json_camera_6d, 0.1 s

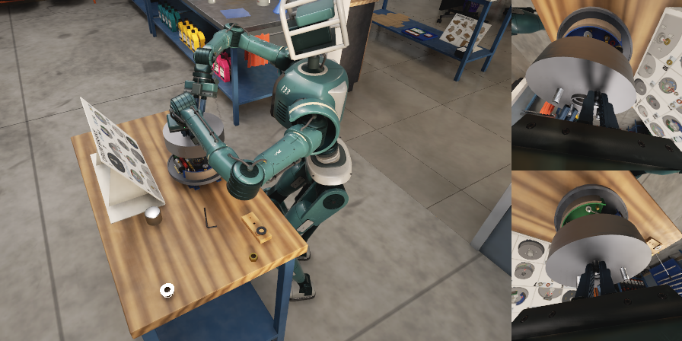R -210 -199 1296, -14 98 17, 96 17 -20, 11. L -236 -131 1222, -13 27 95, -97 18 -19, 11. Base. Camera 947, 1 -75 -67
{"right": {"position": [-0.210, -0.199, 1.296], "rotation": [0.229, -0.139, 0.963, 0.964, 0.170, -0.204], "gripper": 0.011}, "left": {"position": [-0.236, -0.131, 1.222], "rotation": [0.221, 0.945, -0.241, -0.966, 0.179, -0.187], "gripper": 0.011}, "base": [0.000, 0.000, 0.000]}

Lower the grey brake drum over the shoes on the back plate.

{"right": {"position": [-0.209, -0.192, 1.305], "rotation": [0.223, -0.132, 0.966, 0.965, 0.170, -0.199], "gripper": 0.000}, "left": {"position": [-0.235, -0.122, 1.228], "rotation": [0.218, 0.947, -0.236, -0.966, 0.175, -0.190], "gripper": 0.000}, "base": [0.000, 0.000, 0.000]}
